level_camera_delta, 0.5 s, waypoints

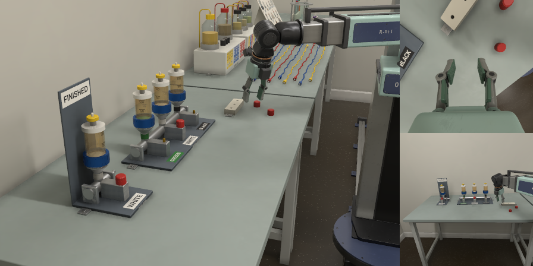R 180 470 1473, -11 96 25, 91 0 41, 45. Base. Camera 560, 0 38 93, 100 0 0

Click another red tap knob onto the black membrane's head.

R572533557501525500500 B500500500
